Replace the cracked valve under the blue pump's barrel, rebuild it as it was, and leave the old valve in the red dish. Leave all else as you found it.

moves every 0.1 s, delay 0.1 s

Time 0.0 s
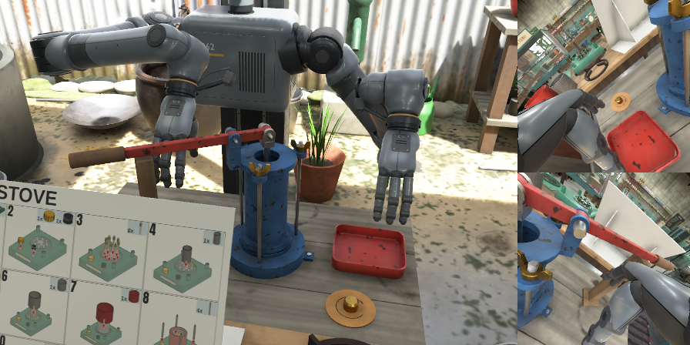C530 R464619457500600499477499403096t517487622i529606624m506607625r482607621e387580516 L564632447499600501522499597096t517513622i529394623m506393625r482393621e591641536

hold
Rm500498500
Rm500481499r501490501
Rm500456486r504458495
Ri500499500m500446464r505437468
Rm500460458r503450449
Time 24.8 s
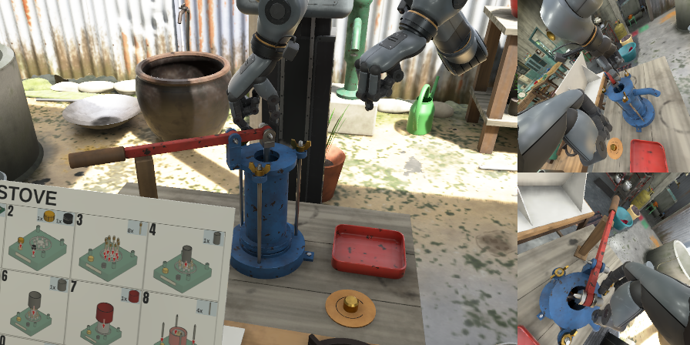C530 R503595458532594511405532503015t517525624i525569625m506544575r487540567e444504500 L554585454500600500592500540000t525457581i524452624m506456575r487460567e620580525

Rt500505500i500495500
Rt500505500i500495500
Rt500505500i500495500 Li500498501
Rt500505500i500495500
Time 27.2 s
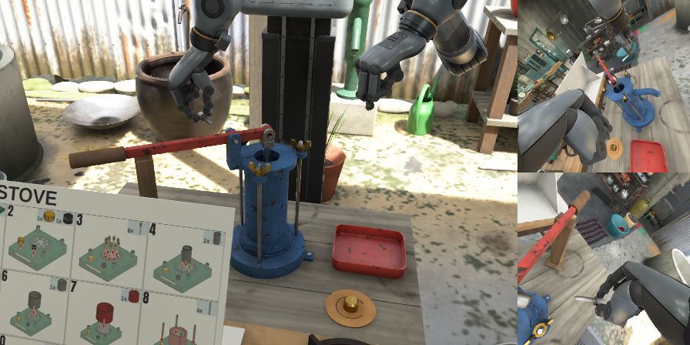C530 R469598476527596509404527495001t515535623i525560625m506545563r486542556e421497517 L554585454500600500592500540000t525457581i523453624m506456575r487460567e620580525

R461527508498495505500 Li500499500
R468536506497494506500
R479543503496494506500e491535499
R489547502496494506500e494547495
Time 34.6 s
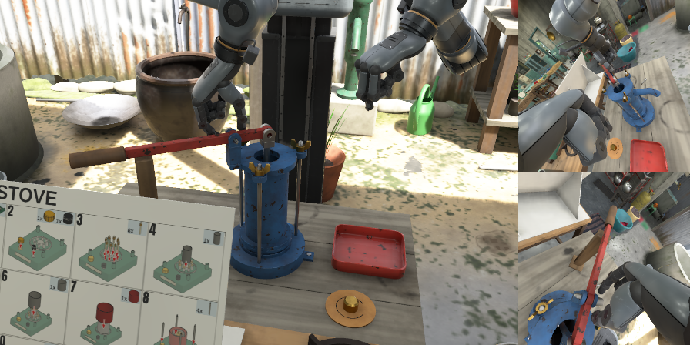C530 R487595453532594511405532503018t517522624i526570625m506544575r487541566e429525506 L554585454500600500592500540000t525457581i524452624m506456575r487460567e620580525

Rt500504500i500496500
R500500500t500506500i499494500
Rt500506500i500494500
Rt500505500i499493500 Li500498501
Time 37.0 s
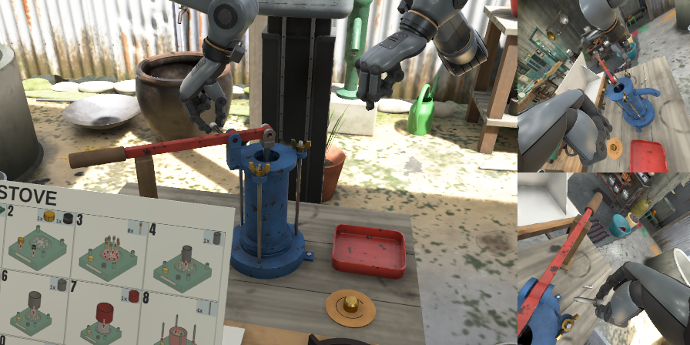C530 R476602470525596509404526495001t515533623i524557625m506545564r486542556e417525516 L554585454500600500592500540000t525457581i523453624m506456575r487460567e620580525

R472541510496492507500 Li500499500
R475543501496493506500e498515505
R478544494497495506500t507519494e502516500
R479546490497495505500e505519498
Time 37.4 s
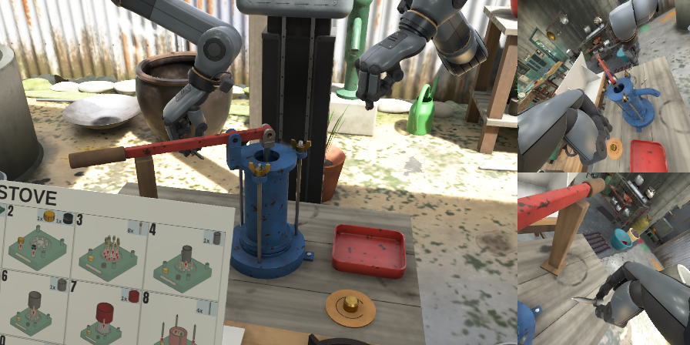C530 R464620474514599506403515482001t515533623i524557625m506545564r486542556e413531521 L554585454500600500592500540000t525457581i523453624m506456575r487460567e620580525

R480546489497495504500e507522498
R480546488497496504500e509522497 Li500498501
R480545488497496504500e511523496
R481544488497496504500e511523497 Li500499500
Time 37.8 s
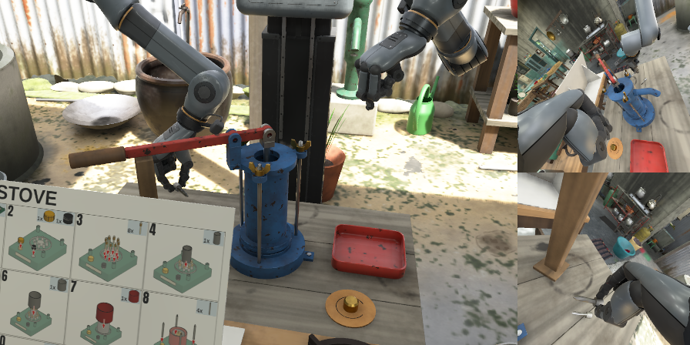C530 R455640470506600504404507474002t516533623i524557625m506545564r486542556e416540520 L554585454500600500592500540000t525457581i523453624m506456575r487460567e620580524

R483542488497496504500e513524497
R488536491497497503500e512521498
R493531495e512519499
R497524498e510515499 Li500498501
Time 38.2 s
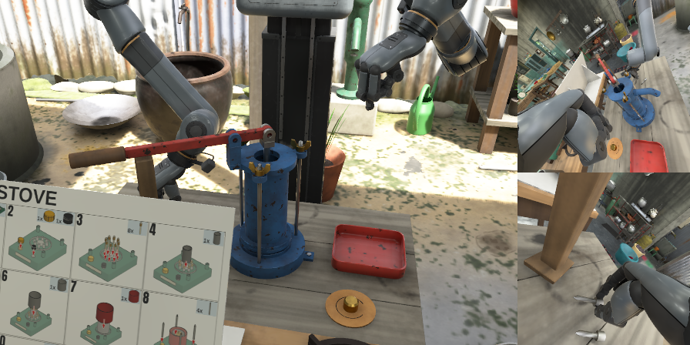C530 R447658465500600501405501468002t516533623i524557625m506545564r486542556e421550518 L554585453500600500592500540000t525457581i523453624m506456575r487460567e620580524

R499516499499500500500
R500508500 Li500499500
hold
hold
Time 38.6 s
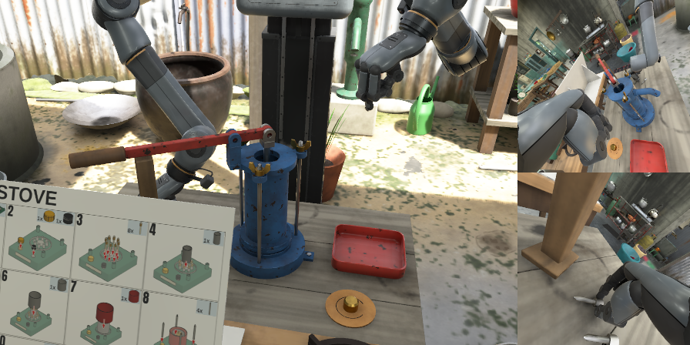C530 R446665465500600500405500468002t516532624i524557625m506545564r486542556e424554518 L554585454500600500592500540000t525457581i524452624m506456575r487460567e620580524

Rt505516495i499485493
Rt502505499i500495498
Rt500499500i500501500 Li500498501
R500500500t500499500i500501500
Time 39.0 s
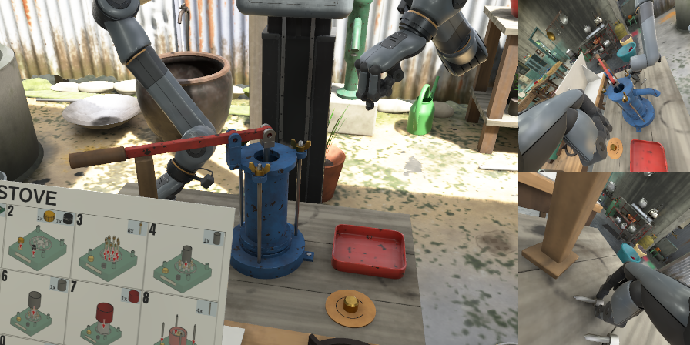C530 R446665465500600499405500468003t516531624i524557625m506545564r486542556e424555518 L554585454500600500592500540000t525457581i523453624m506456575r487460567e620580524

Rt500499500i500502500 Li500499500
R500499500t500499500i500503500
R500491500t501495499i501508500m500500502r500499502
R500484500t501490500i501512500m500499505r500499505
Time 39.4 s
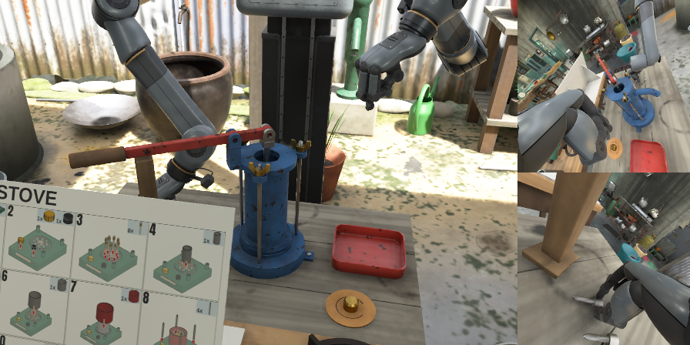C530 R446665465500600500405500468007t515529624i525560625m506545564r486542556e424554518 L554585454500600500592500540000t525457581i523453624m506456575r487460567e620580524

R500483500i501511500m500500506r500499505 Li500498501
R500487500m500500506r500499506
R500493500m500500506r500499505 Li500499500
Rr500499504
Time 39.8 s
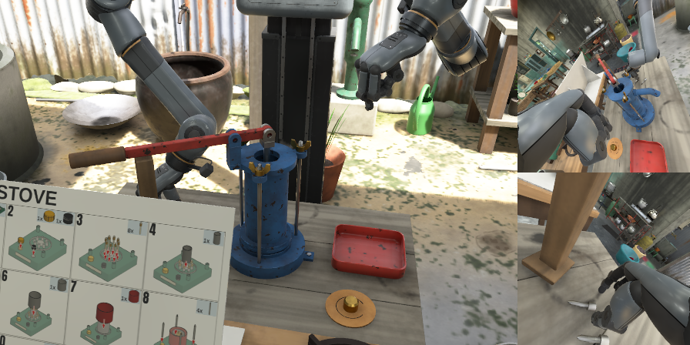C530 R446658465500600499405500468022t516520624i526572625m506544571r487541563e421551519 L554585454500600500592500540000t525457581i524452624m506456575r487460567e620580524

hold
Rm500500501r500500501
hold
Rt500497500i500505501m500500504r500500501 Li500498501
Rt500487501i501515502m500503521r500499513
Rt500476500i502526500m500525542r500511538 Li500499500
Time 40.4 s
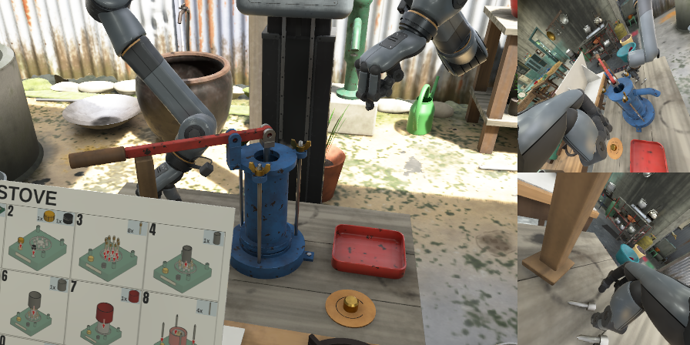C530 R446658465500600500405500468026t516518624i526576626m506544578r487540567e421550519 L554585454500600500592500540000t525457581i524453624m506456575r487460567e620580524

Rt501474498i502525497m500549542r497546552
R500499500t501481497i502516497m500557525r495563538
Ri501508498m500533509r496553513
Rm500518500r498522500 Li500498501
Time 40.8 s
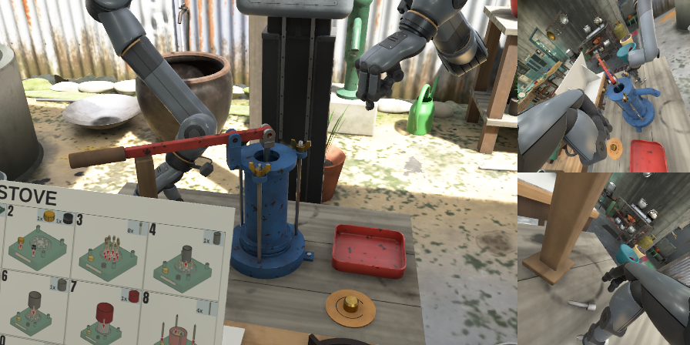C530 R446658465500600500405500468094t517490623i529604624m506596625r484591623e421550519 L554585454500600500592500540000t525457581i523453624m506456575r487460567e620580524

Rr499509498
Rt500499500 Li500499500
hold
hold
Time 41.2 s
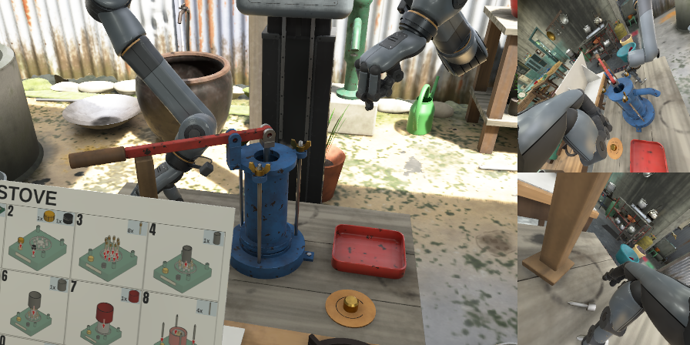C530 R446658465500600500405500468096t517487622i529606624m506606625r482606621e421550519 L554585454500600500592500540000t525457581i523453624m506456575r487460567e620580524

R500491499500495500500t500503501i500498501m500497500r500497500
R501481499500490500500t500508502i499492501m500491500r501491500
R501472498500487500500t500513502i499489501m500488500r501488500e486474503 Li500498501
R501467498500484500500t500511501i499488500m500488500r501488500
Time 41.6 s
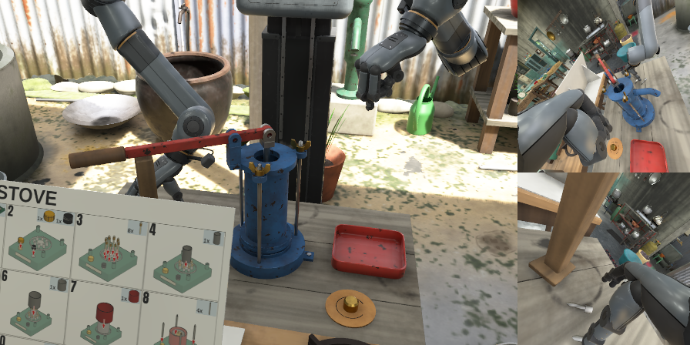C530 R447653464500600500409500459091t517493623i528599625m506600625r483600621e419547520 L554585454500600500592500540000t525457581i523453624m506456575r487460567e620580524

R501464497500482500500t500511500i499489500m500488500r501488500 Li500499500
R501464498500482500500t500510499i499488500m500488500r501488500
R501463497500482500500t500510500i499488500m500488500r501488500e486469511
R501463497500482500500t500511500i499489500m500488500r501488500
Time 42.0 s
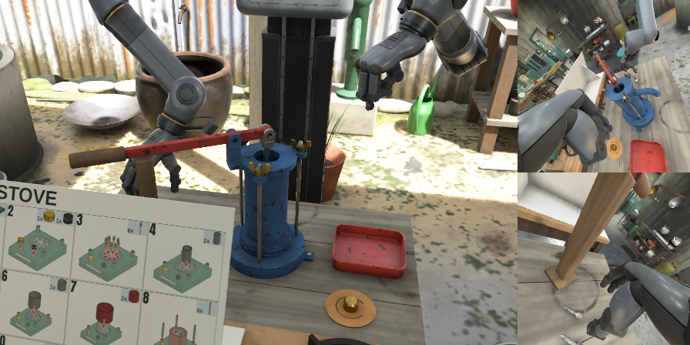C530 R447637463500600499423499437060t517507624i527584625m506585625r484584621e412535523 L554585454500600500592500540000t525457581i523453624m506456575r487460567e620580524

R502464497500483499500t500511500i499489500m500488500r501489500 Li500498501
R502465497501483499500t500509500i500495500m500495500r500495500
R501463496500482500500t500499500i500499500r500497500 Li500499500
R501463497500482500500t500503499i500496499m500498499
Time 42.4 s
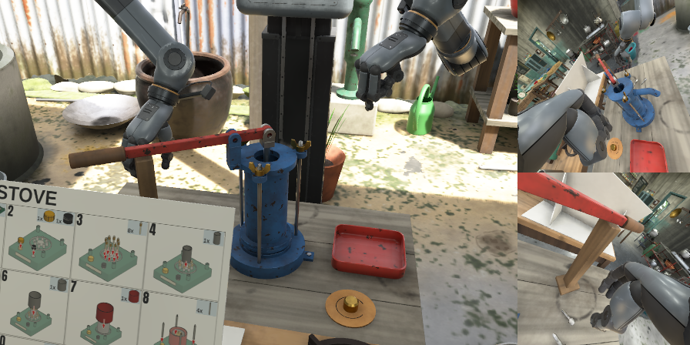C530 R448621462500600500442500418038t517519624i526573625m506573625r485573621e406523530 L554585454500600500592500540000t525457581i524452624m506456575r487460567e620580525

R501464497500482500500t500501500i500498500m500498500e492474521
R501464497500482500500t500503500m500499500e494475521
R502464497500482500500t500510499i500495500m500498500e494478523
R502464497500482499500t500502500i500499500m500499500e496480522 Li500498501
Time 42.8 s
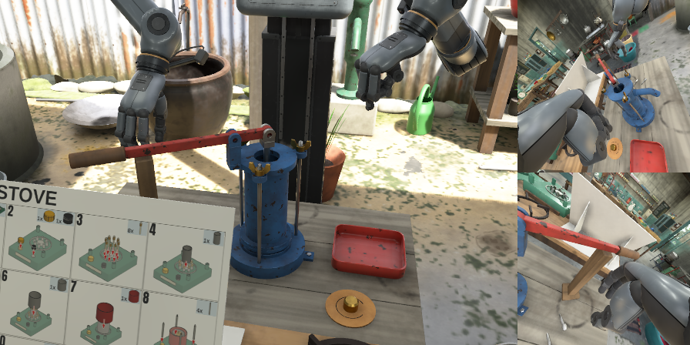C530 R448605460500600500467500406034t517520624i526571625m506572624r485572621e403512539 L554585454500600500592500540000t525457581i523453624m506456575r487460567e620580524

R502466496500483499500t500507499i500496499m500497500
R503468493500483500500t500498500i500503500m500501500 Li500499500
R505474489500482500500m500501500
R507479484500482500500
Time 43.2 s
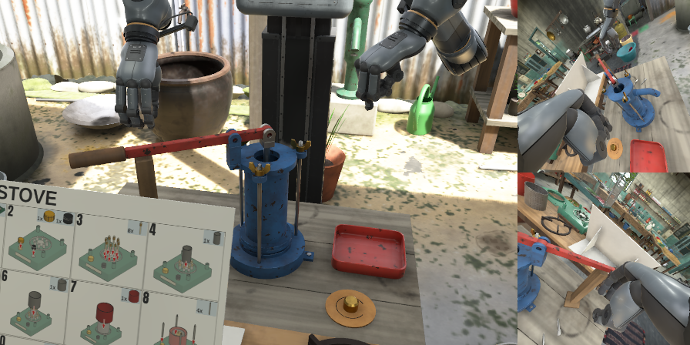C530 R450591458500600500493500400028t517525623i526569624m506570624r485572621e401505548 L554585454500600500592500540000t525457581i523453624m506456575r487460567e620580525

R509484479500482500500i500501500
R512489475500482500500 Li500498501
R514495472500483500500
R514498471500484500500 Li500499500
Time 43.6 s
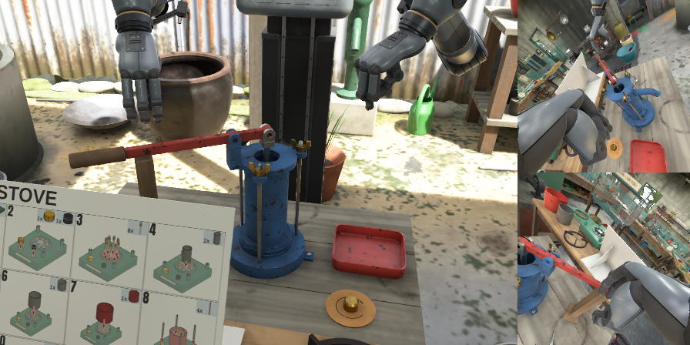C530 R454585448500600500520500402031t517523623i526571624m506571624r485572621e404501544 L554585454500600500592500540000t525457581i524453624m506456575r487460567e620580525

R512500475500486500500e515492474
R510500479499488500500e515492477
R507500485499491500500
R505499490500494500500
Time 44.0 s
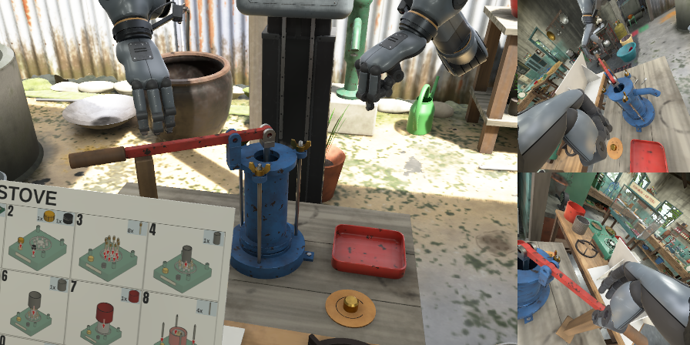C530 R459585438500600500539500408031t517523623i526571624m506571624r485572621e410498532 L554585453500600500592500540000t525457581i523453624m506456575r487460567e620580524

R502500495 Li500498501
hold
Li500499500
hold
R500500500
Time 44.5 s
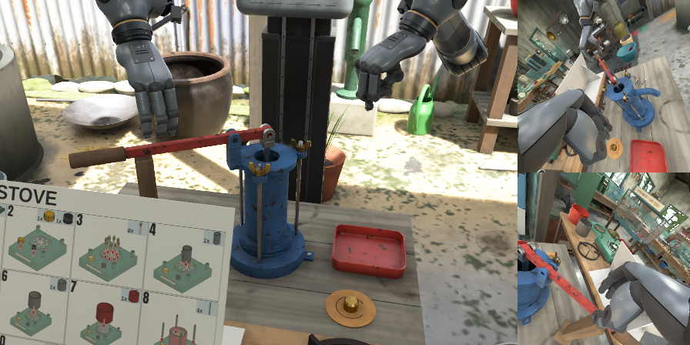C530 R460585436500600500542500409031t517523623i526571624m506571624r485572621e412497529 L554585454500600500592500540000t525457581i524452624m506456575r487460567e620580524

hold
R500501500 Li500498501
R499508500
R499516500499499500500 Li500499500
R499519500
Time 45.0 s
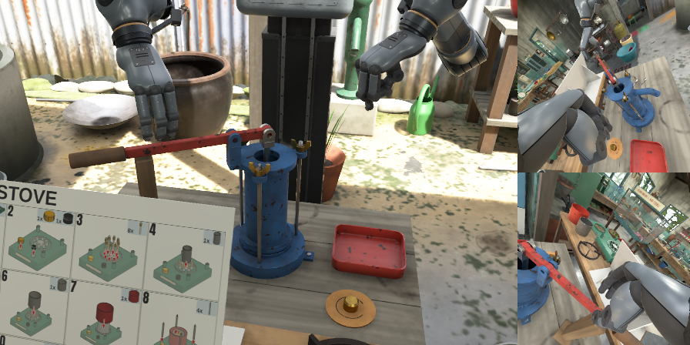C530 R460587436500600500542500409031t517523623i526571624m506571624r485572621e412498529 L554585454500600500592500540000t525457581i524452624m506456575r487460567e620580525

R500518500
R500514500
R500510501
R500505500 Li500498501
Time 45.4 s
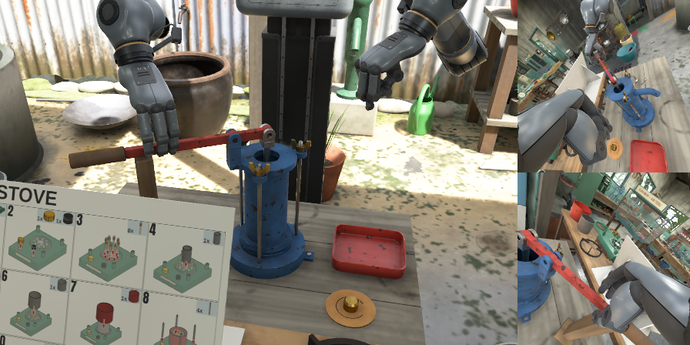C530 R459594436500600500543500410031t517523623i526571624m506571624r485572621e411502527 L554585454500600500592500540000t525457581i523453624m506456575r487460567e620580525

hold
Li500499500
hold
Rt500502500i500498500m500498500r500497500
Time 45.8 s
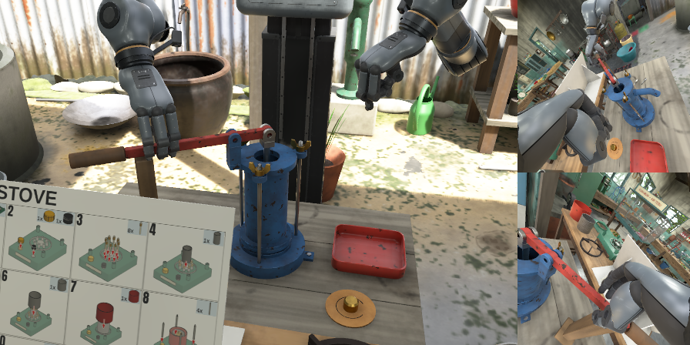C530 R460595436500600500543500410031t517523623i526571624m506571624r485572621e411503527 L554585454500600500592500540000t525457581i523453624m506456575r487460567e620580525

Rt500504500i500496500m500495500r500495500
Ri500496500r500495500 Li500498501
Rt500503500i500496500m500495500r500495500
Rt500503500i500496500m500495500r500495500 Li500499500
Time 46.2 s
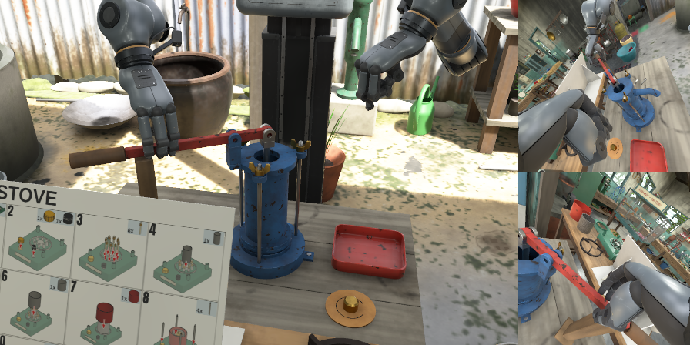C530 R460595436500600500543500410024t517527623i525567624m506567624r486567621e411503527 L554585454500600500592500540000t525457581i524453624m506456575r487460567e620580525

Ri500496500m500495500r500495500
Rt500503500i500496500m500495500r500495500
Rt500503500i500496500m500495500r500495500
Rt500503500i500495500m500495500r500495500
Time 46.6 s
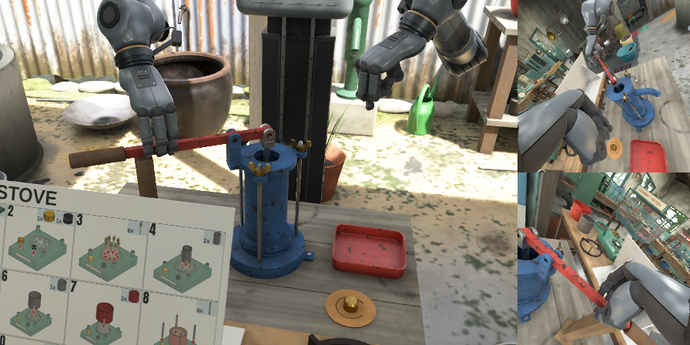C530 R459595436500600500543500410015t517530623i525562625m506560624r486560621e411503527 L554585454500600500592500540000t525457581i523453624m506456575r487460567e620580525

Rt499503500i500495500m500495500r500495500 Li500498501
Rt499503500i500500499m500501500r500495500
R500500501t500499501i500499500m500499500r500496500 Li500499500
Rt502512496i499492497m500495498
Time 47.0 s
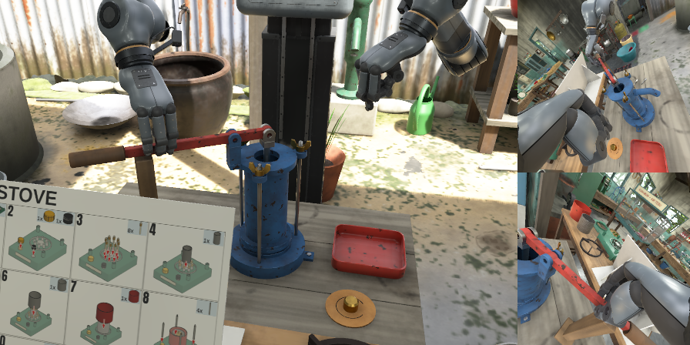C530 R460595436500600499543500410010t517532624i525560624m506558625r487555621e411503527 L554585454500600500592500540000t525457581i524452624m506456575r487460567e620580524

Rt503526489i499484494m500491496r500495498
R500499500t505535483i498480491m500489494r501493497
R500490500m500490495 Li500498501
R500480500i498480491m500489495
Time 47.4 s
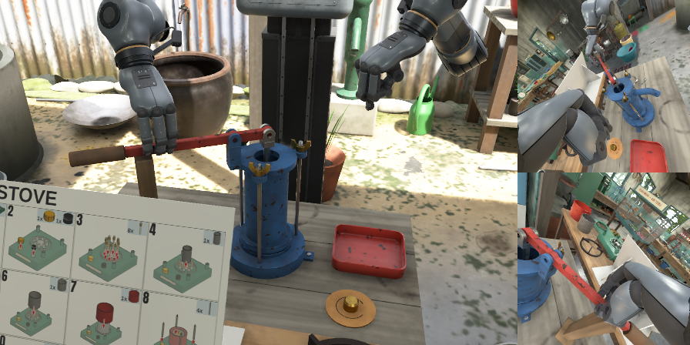C530 R459595436500600500543500410006t517534623i524558624m506556624r487553621e411503527 L554585454500600500592500540000t525457581i523453624m506456575r487460567e620580525

R501473500e502483506 Li500499500
R501473503e501483508
R498482516500502500500e493491517
R495493532501505500500e485499528
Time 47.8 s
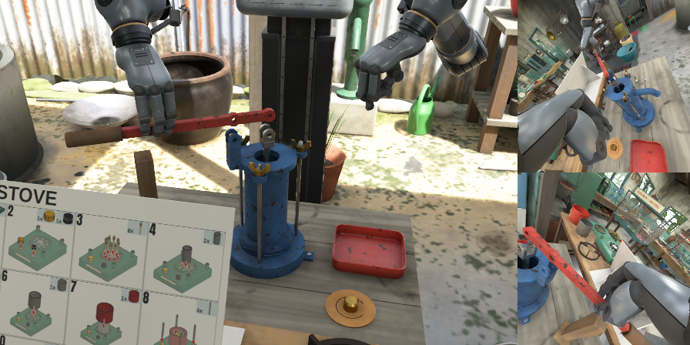C530 R459585437500600499543499410005t517534623i524558624m506555625r487553621e412497529 L554585453500600500592500540000t525457581i523453624m506456575r487460567e620580524

R494499545501506500500e480504539
R494499551500507500500e480507545 Li500498501
R494503555500508500500e482509549
R495509553500508500500e487510545 Li500499500
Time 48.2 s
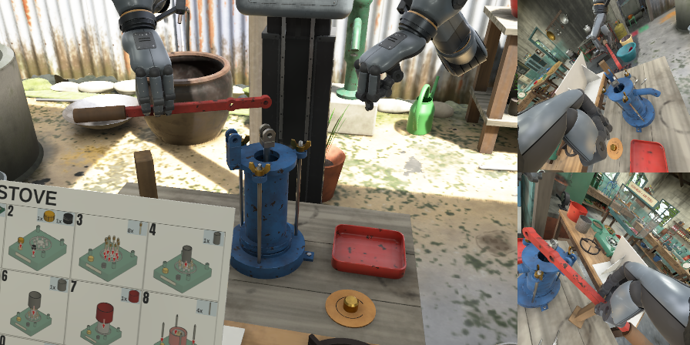C530 R457585456500600500534500406005t517534623i524558624m506555625r487553621e404499545 L553585453500600500592500540000t525457581i524453624m506456575r487460567e620580524

R497520548500508500500
R499529543501508500500
R500538536501507500500
R501543530500507500500 Li500498501
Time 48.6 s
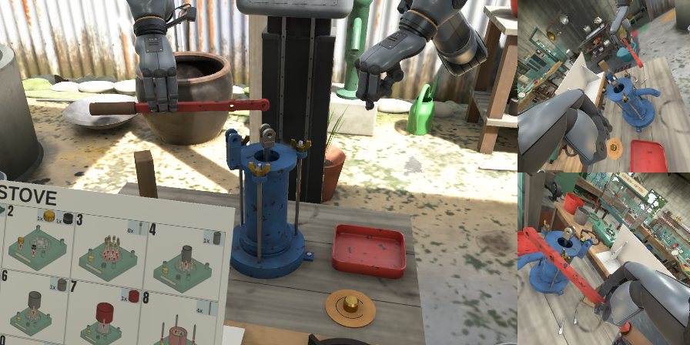C530 R456595477500600500521500402005t518534623i524558624m506555625r487553621e399504562 L554585454500600500592500540000t525457581i523453624m506456575r487460567e620580525

R503546526501507500500
R504547524501507500500 Li500499500
R503548524500507500500e499524482
R503546523500507500500
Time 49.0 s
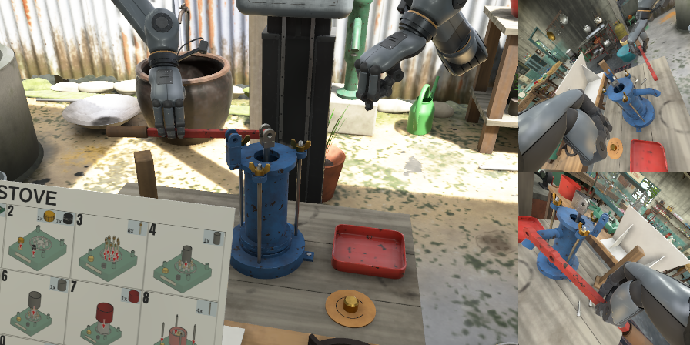C530 R457616488500600500511500401005t518534623i524558624m506555625r487552621e398513559 L554585454500600500592500540000t525457581i523453624m506456575r487460567e620580525

R503546524500507500500
R503546524500507500500
R502547524500507500500 Li500498501
R502547523500507500500e506536488
